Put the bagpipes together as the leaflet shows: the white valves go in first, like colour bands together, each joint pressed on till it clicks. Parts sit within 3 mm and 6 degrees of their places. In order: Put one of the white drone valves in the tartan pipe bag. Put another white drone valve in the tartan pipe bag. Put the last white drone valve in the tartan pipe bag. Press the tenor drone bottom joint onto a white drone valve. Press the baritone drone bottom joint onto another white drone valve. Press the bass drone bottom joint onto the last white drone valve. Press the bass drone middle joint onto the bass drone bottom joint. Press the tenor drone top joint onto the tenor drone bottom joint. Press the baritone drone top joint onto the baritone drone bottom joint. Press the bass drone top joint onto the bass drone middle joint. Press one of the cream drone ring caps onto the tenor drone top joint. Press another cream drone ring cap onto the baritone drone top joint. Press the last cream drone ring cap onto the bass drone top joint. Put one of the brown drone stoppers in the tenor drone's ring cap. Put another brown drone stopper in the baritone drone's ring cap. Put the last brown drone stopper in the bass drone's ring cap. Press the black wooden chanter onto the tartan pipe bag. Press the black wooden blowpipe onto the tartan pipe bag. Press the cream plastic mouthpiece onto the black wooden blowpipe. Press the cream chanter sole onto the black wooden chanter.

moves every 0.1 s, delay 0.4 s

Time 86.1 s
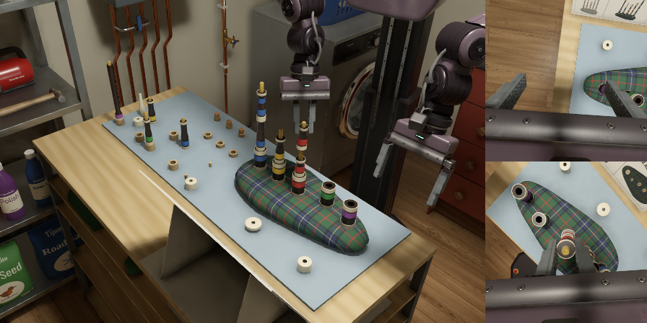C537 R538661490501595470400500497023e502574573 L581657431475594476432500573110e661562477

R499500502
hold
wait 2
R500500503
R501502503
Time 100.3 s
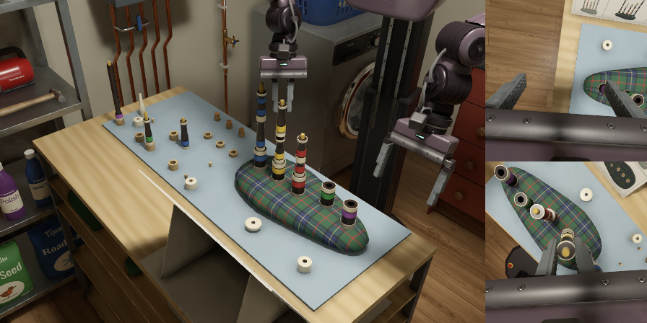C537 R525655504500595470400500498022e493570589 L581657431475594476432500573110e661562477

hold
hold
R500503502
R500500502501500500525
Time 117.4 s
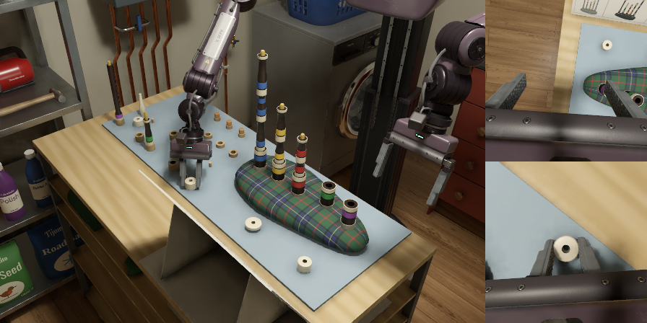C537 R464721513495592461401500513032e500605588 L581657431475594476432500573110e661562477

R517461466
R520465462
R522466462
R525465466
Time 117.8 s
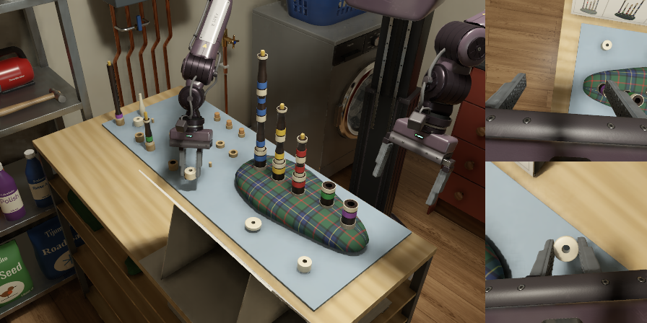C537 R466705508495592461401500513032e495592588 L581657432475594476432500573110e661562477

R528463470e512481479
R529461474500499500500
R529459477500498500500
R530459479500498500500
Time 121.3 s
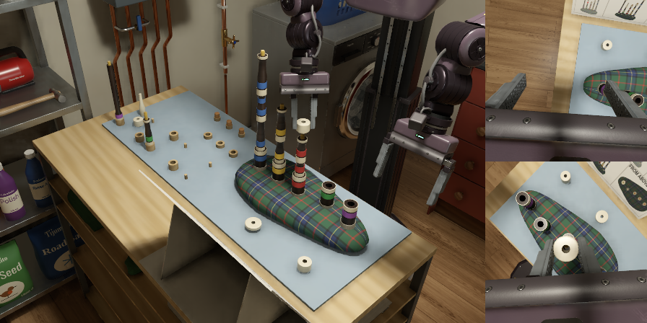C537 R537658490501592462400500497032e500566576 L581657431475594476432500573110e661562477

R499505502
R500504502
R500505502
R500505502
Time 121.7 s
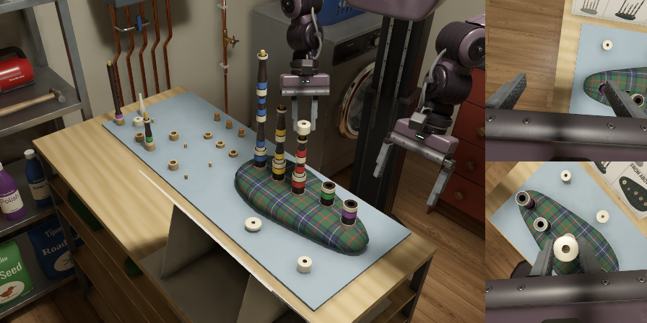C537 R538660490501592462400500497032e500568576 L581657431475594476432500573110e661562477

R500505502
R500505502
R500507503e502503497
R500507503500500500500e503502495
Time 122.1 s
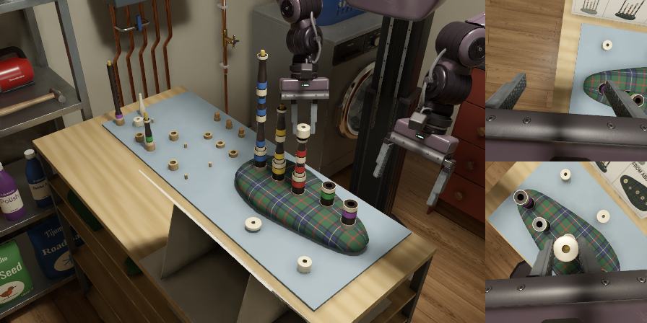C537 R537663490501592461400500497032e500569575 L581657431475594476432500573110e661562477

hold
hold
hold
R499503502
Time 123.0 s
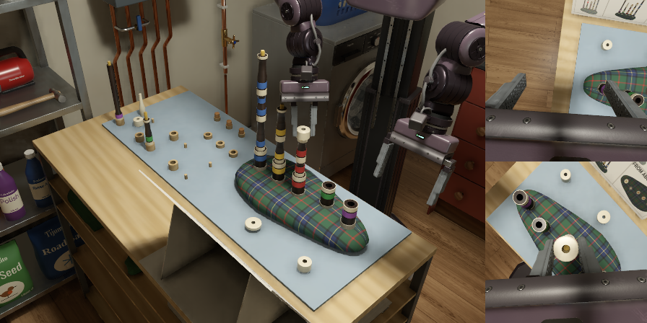C537 R538663490501592461400500497032e501569575 L581657431475594476432500573110e661562477

hold
R500498501
R499490504
R497479508
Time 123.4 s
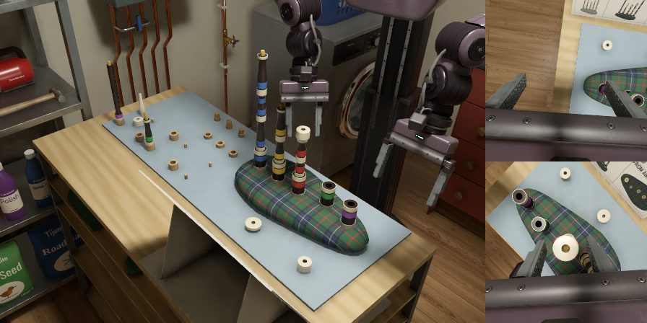C537 R538663490501592461400500498056e501569575 L581657431475594476432500573110e661562477

R492466511500502500500
R486459513500505500500e493479516
R477461510500506500500e494480516
R468468505501506500500e495484515
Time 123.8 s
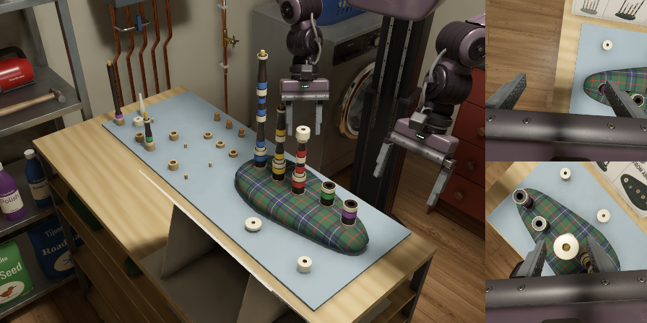C537 R537660491501592461400500497056e499566577 L581657431475594476432500573110e661562477

R459479500501507500500
R451489497501509500500
R447497500501510500500
R448501505500510500500
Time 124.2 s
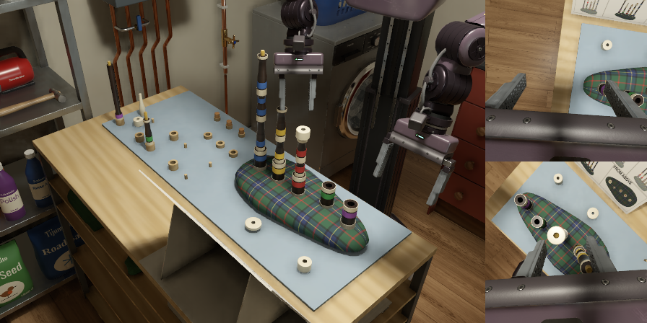C537 R530644495498592461400500504056e496558585 L581657432475594476432500573110e661562477

R450504515500510500500e493503514
R454506524500510500500e492502519
R458510530500510500500
R463515535501511500500
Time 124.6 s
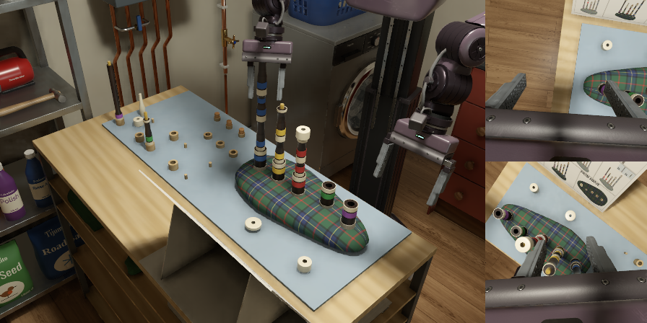C537 R508640494493593463402500518056e493558591 L581657431475594476432500573110e661562477

R467521536501511500500
R470525535501510500500
R474529536501510500500e495510521
R479530537500510500500
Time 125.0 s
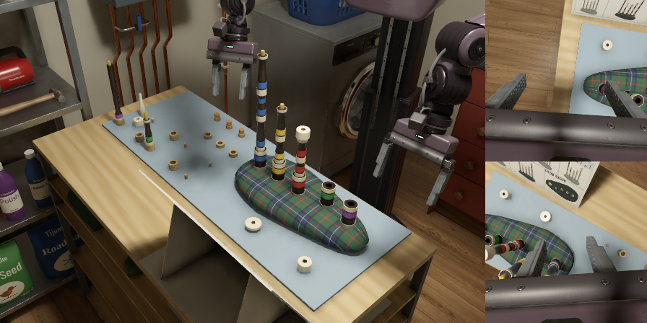C537 R489644504488593465406500533056e489561602 L581657432475594476432500573110e661562477

R484531539500509500500
R488532541501508500500
R491531541500507500500
R494530540500506500500
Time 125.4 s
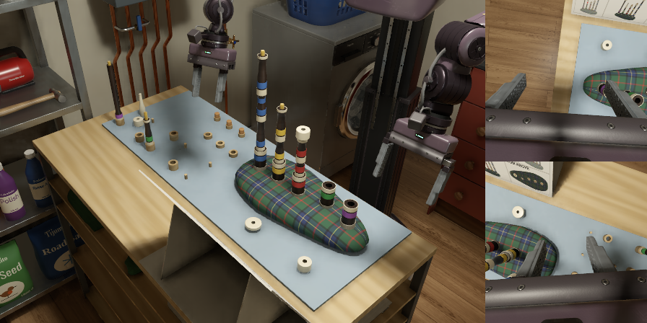C537 R476656520483594469412500547056e486566614 L581657431475594476432500573110e661562477

R496528538500504500500
R497524533500502500500e501507518
R496518526
R496511517
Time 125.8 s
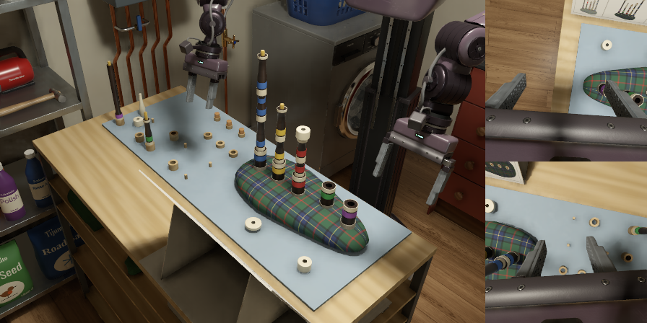C537 R471670537480594472418500558056e486572626 L581657432475594476432500573110e661562477

R498505509
R500501503
hold
hold
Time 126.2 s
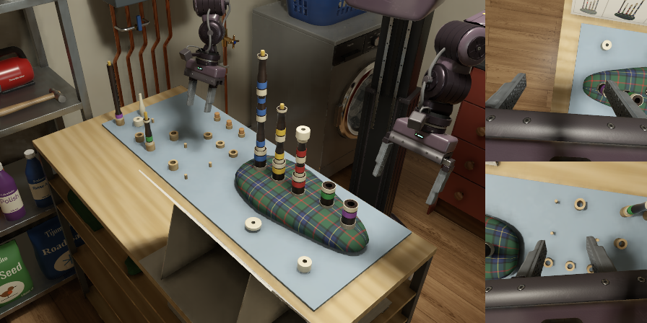C537 R469680550479594472420500560056e487574634 L581657432475594476432501573110e661562477

hold
hold
hold
R502499500
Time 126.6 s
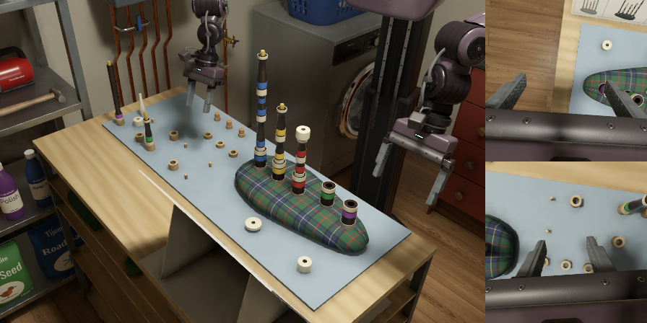C537 R468681551479594472420500560056e487575634 L581657432475594476432500573110e661562477

hold
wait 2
B500500495
B500500481
B500500463
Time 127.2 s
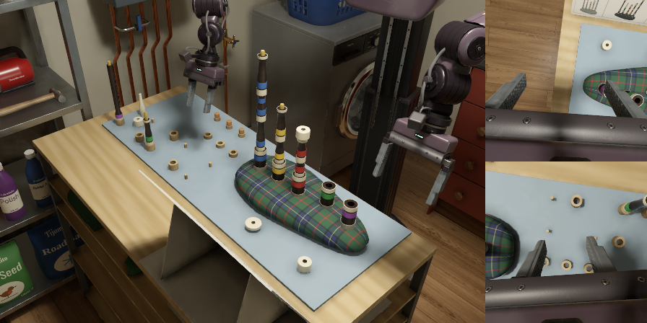C537 R468681551479594472420500560056e487575634 L581657432475594476432500573110e661562477

B500500450
B500500446
B500500451
B500500466
B500500485
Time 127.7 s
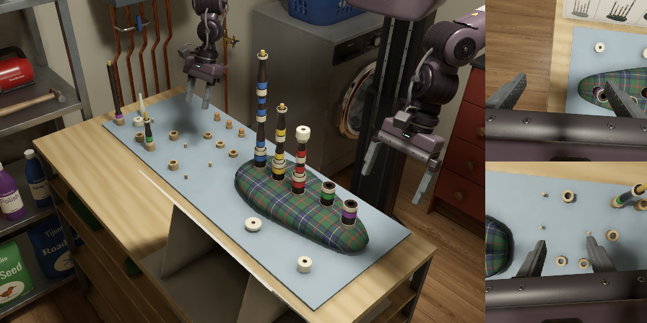C537 R466681562477594474425500566056e491575647 L568657434473594478437500578110e649562473

hold
hold
hold
hold
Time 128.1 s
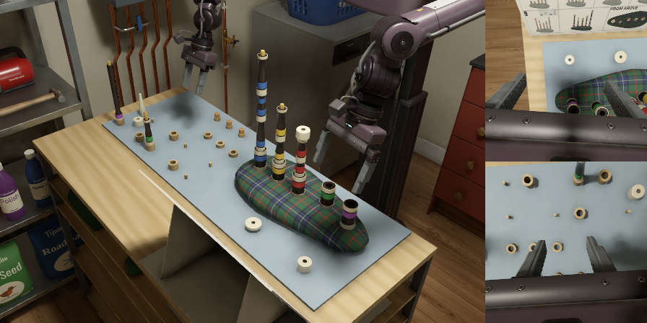C537 R461681583474594477434500575056e497575660 L547656443471594482448501585110e635562471

hold
L503505503
L505514503500502501500
L505528502499504502500e502519498
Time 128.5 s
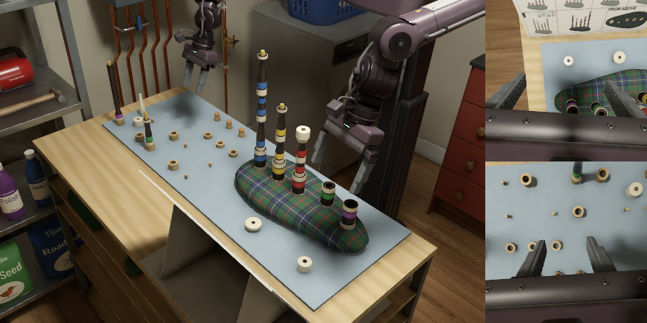C537 R462681581474594477434500575056e497575659 L548657442471594482448500585110e636562471

L503539500499505503500e497527497
Re497499497 L500546499498507503500e493527498
L496549498498509504460e487524501
L492550499498510505460e487531502
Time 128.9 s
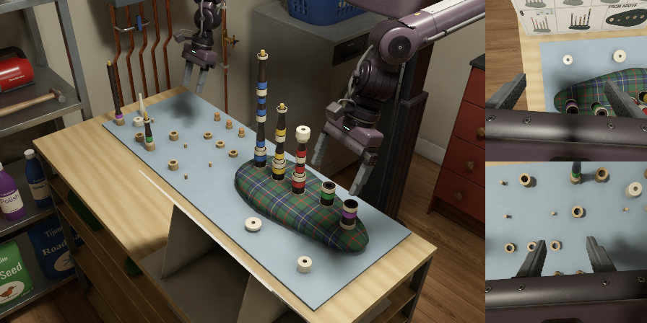C537 R462681582474594477434500575056e497575660 L548661443470594482450500586110e637566470

L489546498498509505460e485533504
L490548498498509505500e479534506
L489547497498508505460
L491541497498507504500
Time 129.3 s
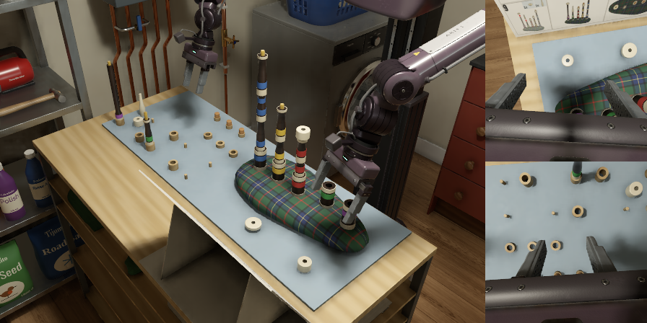C537 R462681582474594477434500575056e497575659 L547682442464592484460500591110e633578470

R501499500 L493535498499505503500
L494525499500503502500
L495515500
L498507500
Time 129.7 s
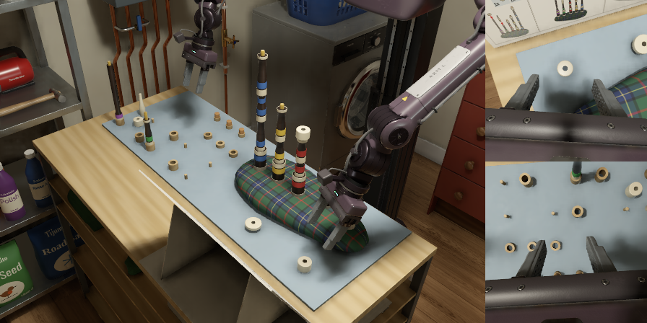C537 R462681582474594477434500575056e497575660 L542703441456589487471500596060e625592473

L500502500499500500500
hold
hold
L497508499
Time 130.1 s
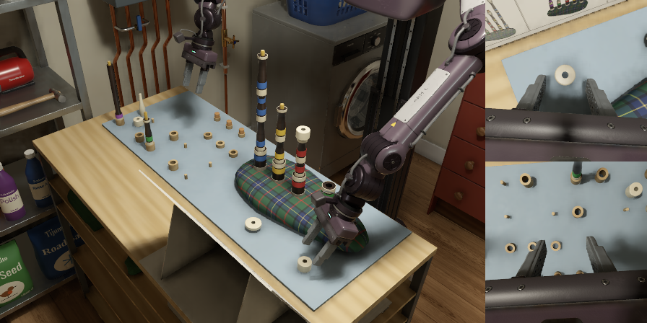C537 R462681582474594477434500575056e497575659 L540714440454588489475500597056e620600477

L493516497
L492517498
L494512499
L498506501500500501500
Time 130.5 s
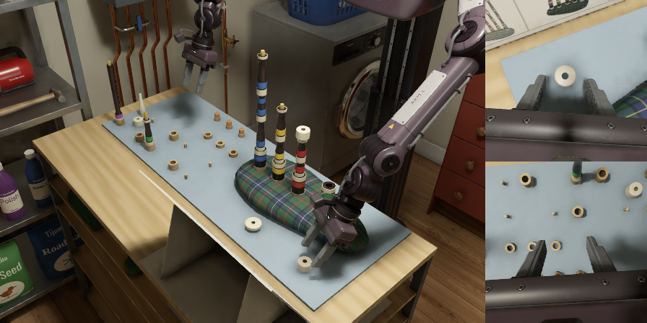C537 R462681582474594477434500575056e497575659 L539714439454588488475500597056e618601478

hold
L502498500
L501498500500500500460
L501499501500500500460
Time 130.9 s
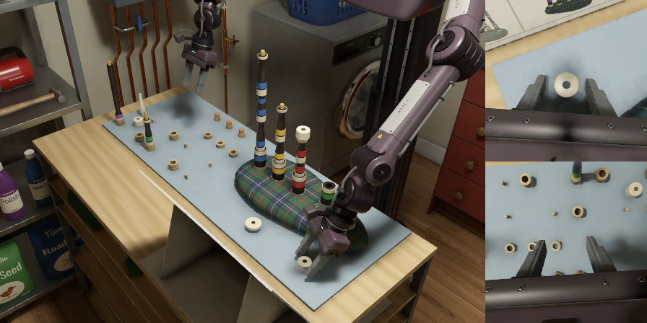C537 R462681582474594477434500575056e497575659 L536721438454588488476500597056e612608483

L501499501500500500460
L502499501500500500460
L502498501500500500465
hold
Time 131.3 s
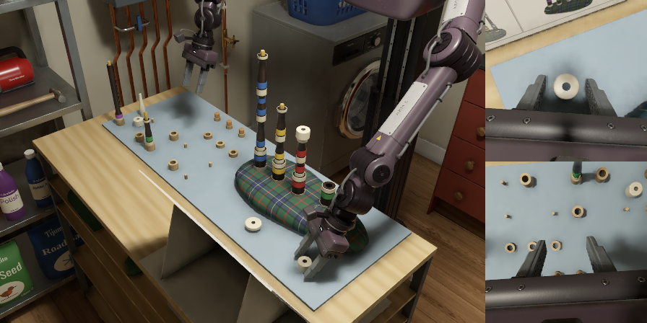C537 R462681582474594477434500575056e497575659 L536721438453588488476500597055e612608484

L502497501
L502489501
L501479503
L500468511e512471483
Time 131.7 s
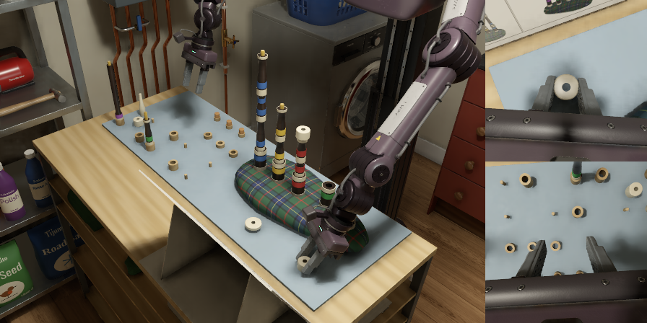C537 R462681582474594477434500575056e497575659 L536722438453588488476500597030e612608483

L500460520e516464481
L498457528500502500500
L496458534500505500500
L493458534500508500500
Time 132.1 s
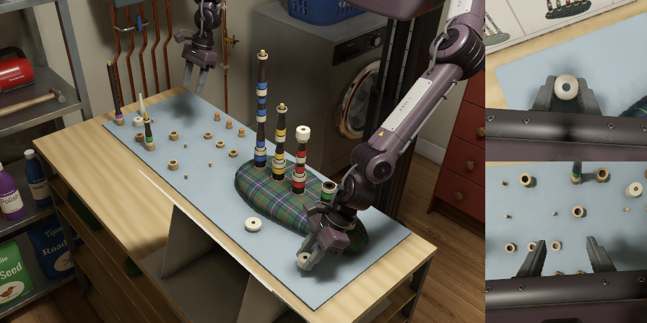C537 R462681582474594477434500575056e497575659 L536717439453588488475500597030e615604480

L490457532501509500500
L489456530501511499500e501474497
L489456528500513499500e497475498
L489455528500513500500e498475499
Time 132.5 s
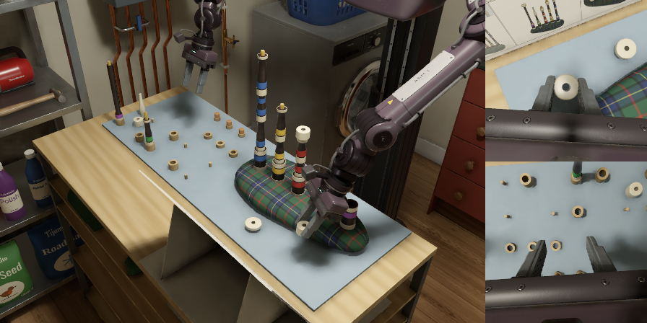C537 R462681582474594477434500575056e497575659 L534697452453587490480501598030e626586472

L489455529501512500500
L490456530500512500500
L492458532500512500500
L494460535500510500500
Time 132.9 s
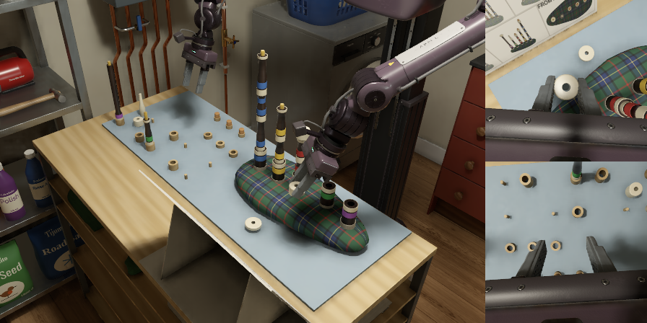C537 R462681582474594477434500575056e497575659 L529678464452588498497501600030e627575470

L495462538500508500500e495480503
L497466541
L500472543
L502480541
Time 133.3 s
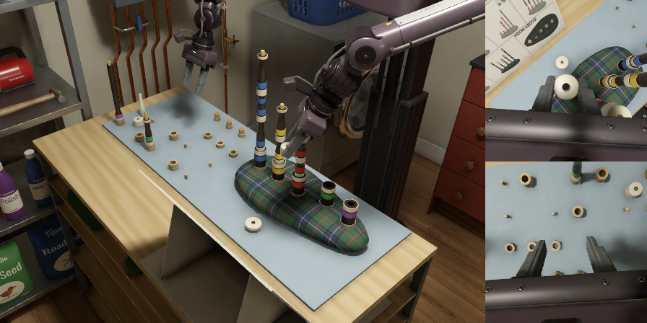C537 R462681582474594477434500575056e497575659 L525659478452588507515501599030e628567471

L503488535
L503497524
L503504514
L502504507
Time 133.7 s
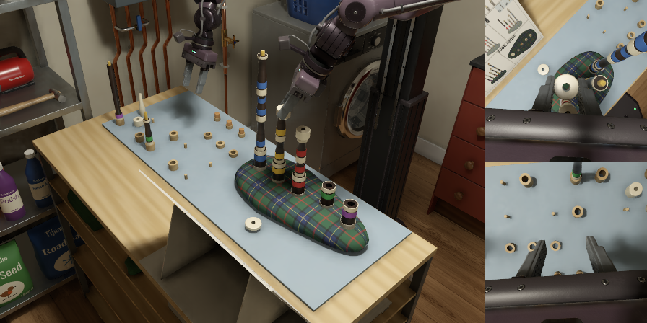C537 R462681582474594477434500575056e497575659 L524645496453588509520501598030e626560472

hold
hold
hold
hold
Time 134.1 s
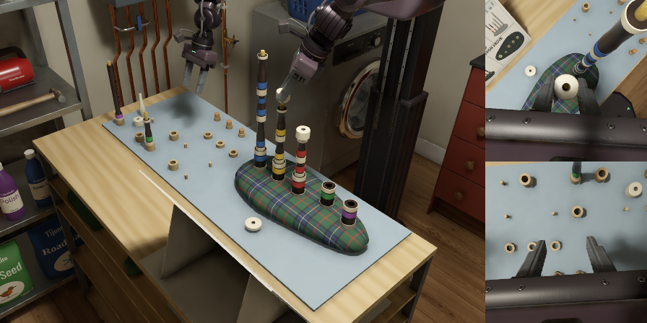C537 R462681582474594477434500575056e497575659 L524645505453588509520501598030e624561472

hold
L502500499
hold
L502499499
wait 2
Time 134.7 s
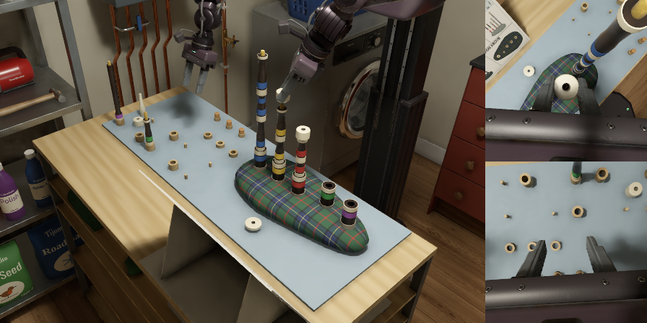C537 R462681582474594477434500575056e497575659 L524645506453588509520500598030e624561472

hold
L501501500
L500503499
L501505499
L502505500e496500501
L502505500
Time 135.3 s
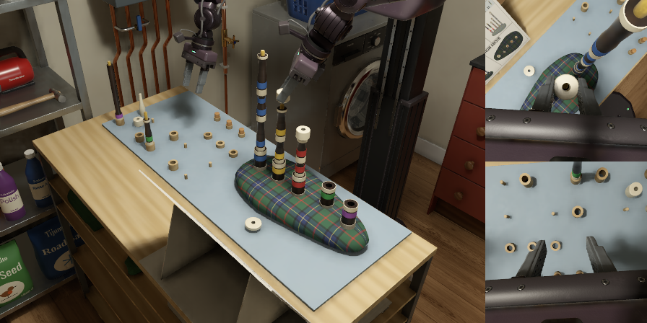C537 R462681582474594477434500575056e497575659 L524645505453588509520500598030e624561472

L501505500
L502505500
L502505500
L502505500
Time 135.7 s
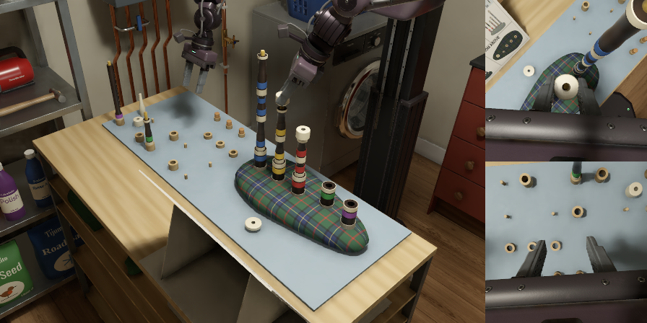C537 R462681582474594477434500575056e497575659 L524648505453588509520500598030e623561472

L501505500
L502506500
L502508500
hold
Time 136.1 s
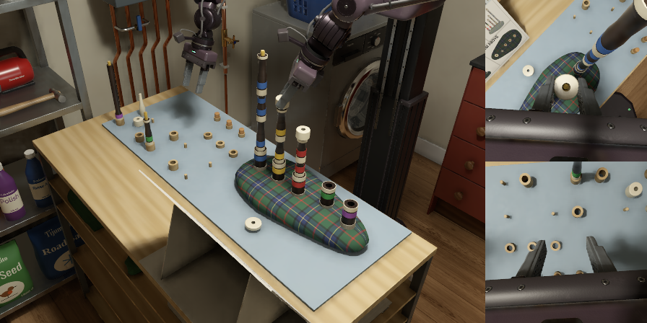C537 R462681582474594477434500575056e497575659 L524650505453588509520500598030e623562472

hold
L502504499
L502501499500500499526
hold
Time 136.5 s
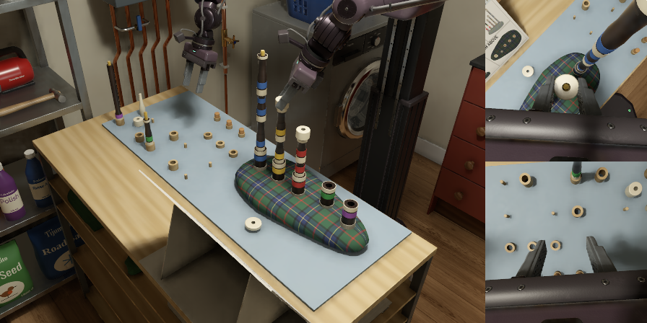C537 R462681582474594477434500575056e497575659 L524650505452587509520501598030e622563472

L502500500
hold
hold
hold
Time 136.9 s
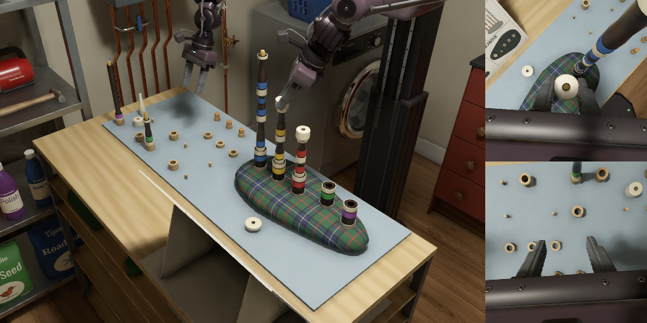C537 R462681582474594477434500575056e497575659 L524650505453588510520500598030e622563472

L504499500
L512498499500499500500
L522497498500496500500
L536501498500493499500e526498496
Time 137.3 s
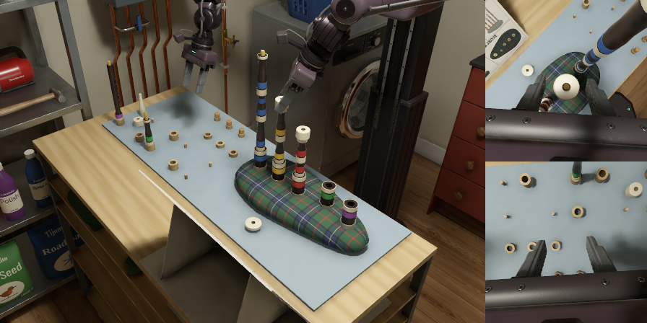C537 R462681582474594477434500575056e497575659 L524651505453588510520500598056e622563472

L547508498500490499500
L550514497500488498500
L550519496500486498500
L548521493500484498500
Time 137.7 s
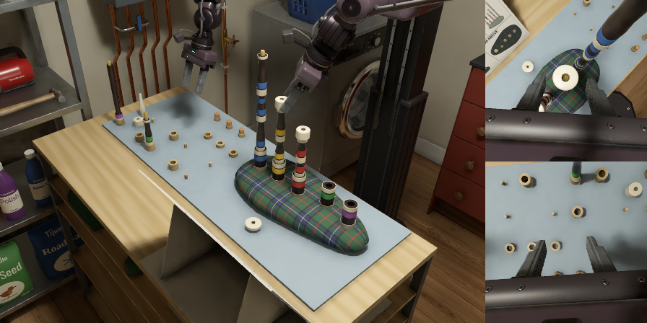C537 R462681582474594477434500575056e497575659 L530650505453588508516500599056e630562471

L547523490500483497500
L546524490501483497500
L545524491501483498500
L545524491500483498500
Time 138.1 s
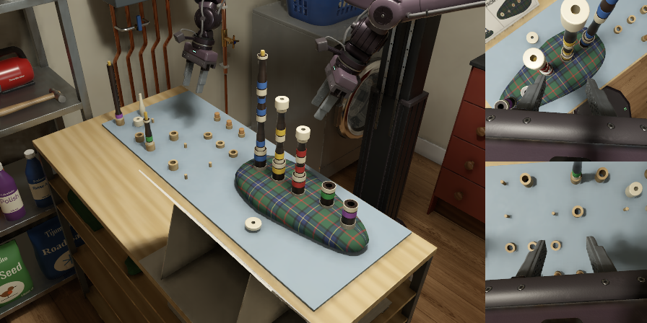C537 R462681582474594477434500575056e497575659 L552657503454589498496500600056e646567470

L545525492501482497500e533517511
L545525493501482497500e534516513
L545525493501483498500e535510516
L547524493501483498500e535505519
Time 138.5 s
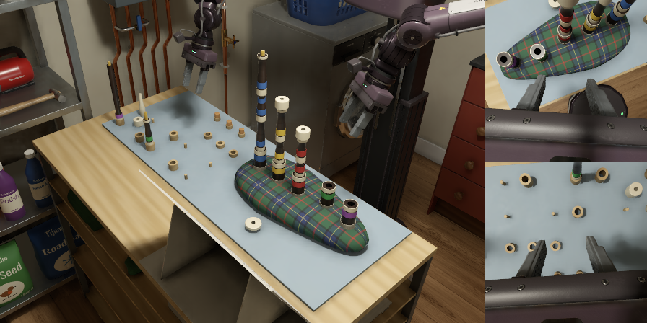C537 R462681582474594477434500575056e497575659 L571667498460591488471500596056e662574473

L548523494501484498500
L548521493501485499500
L548520492501486499500
L545519492501488499500
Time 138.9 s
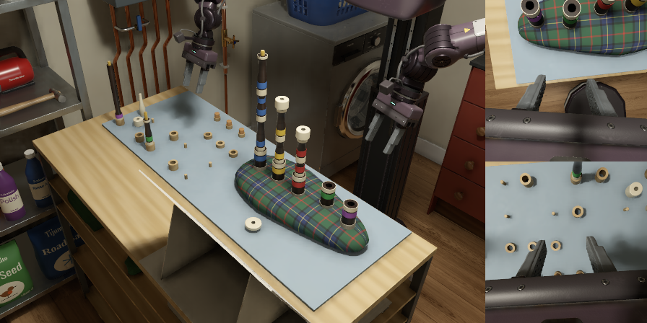C537 R462681582474594477434500575056e497575659 L591679495468592480446500584056e678579481

L538518493501491499500e512492510
L529514495501494499500e505494504
L520510497500496500500
L510505499
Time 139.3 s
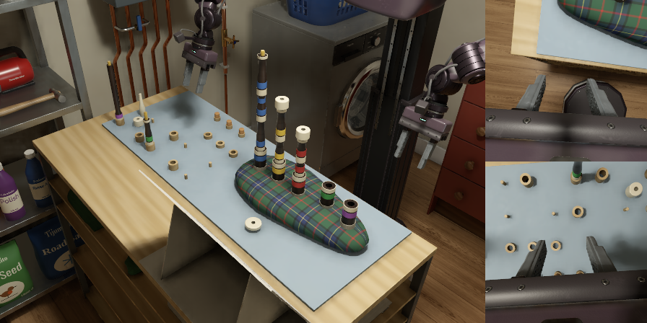C537 R462681582474594477434500575056e497575659 L612688491475594475428500570056e691576490

hold
L501499502
hold
hold
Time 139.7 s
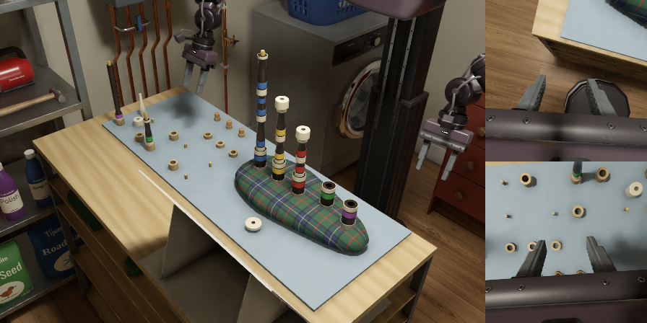C537 R462681581474594477434500575056e497575659 L623694489478594474423500564056e693574492

hold
L500500501
hold
L500500501
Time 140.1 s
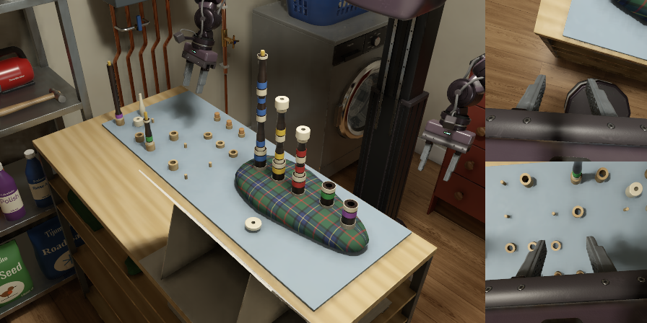C537 R462681582474594477434500575056e497575659 L623694489478594473423500564056e693574492

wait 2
B500500501
B500500511
B500500528
B500500545
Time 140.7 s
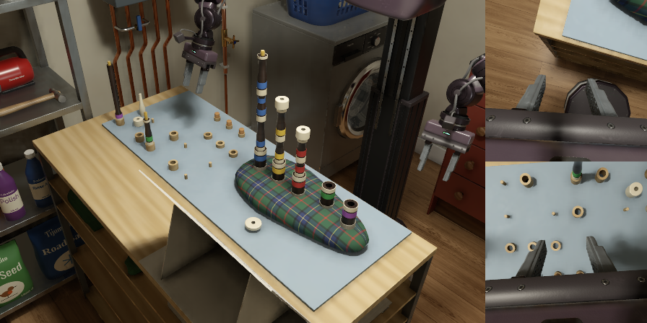C537 R462681582474594477434500575056e497575659 L623694489478594473423500564056e693574492

B500500553
B500500552
B500500541
B500500524
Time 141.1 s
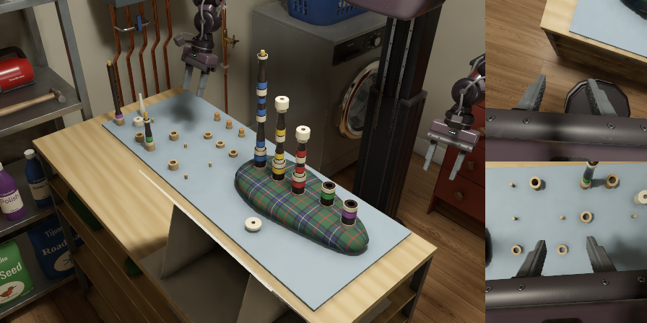C537 R463681570476594475428500569056e492575650 L631694490480594472418500557056e701574498

hold
hold
hold
hold
